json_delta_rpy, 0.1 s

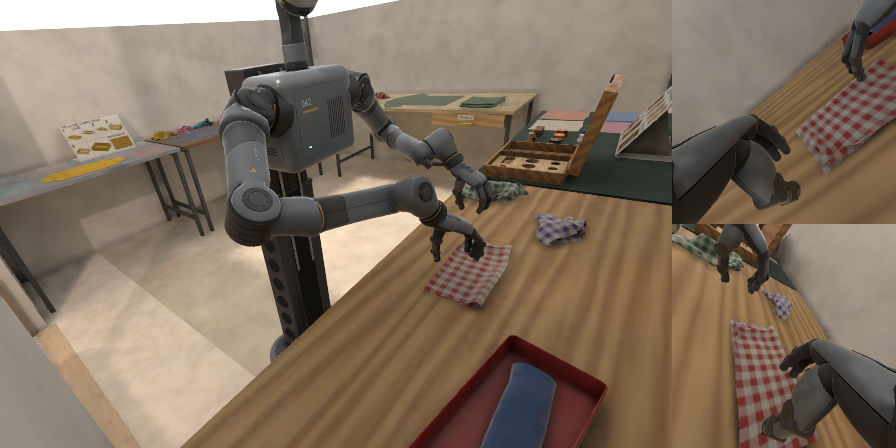R 504 -2 881, 2 3 -100, 68 73 4, 70, tips 17 4 123, 27 90 125, 6 90 125, -16 90 121. L 464 243 895, 9 -2 -100, -99 8 -9, 40, tips 16 -18 123, 26 -75 125, 6 -75 124, -15 -75 121. Base. Camera 749 -716 1379, -58 66 -47, 78 61 -11

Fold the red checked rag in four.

{"right": {"position": {"x": 2.2, "y": 4.7, "z": -0.3}, "rotation": {"roll": -0.2, "pitch": 0.1, "yaw": 3.7}, "grip": 0.73}, "left": {"position": {"x": -0.4, "y": 5.1, "z": 1.8}, "rotation": {"roll": 0.0, "pitch": -0.3, "yaw": -0.6}}}
